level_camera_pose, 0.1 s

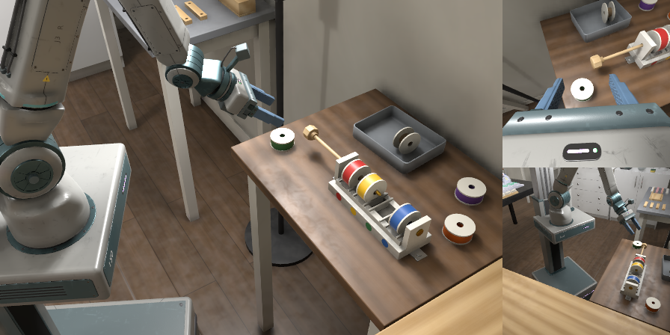R 16 698 927, 76 63 15, 21 -3 -98, 74. Camera 1591, -3 68 73, 100 4 0
R504674482576563515521497402074

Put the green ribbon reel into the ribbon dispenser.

R497682483576562519524499403074
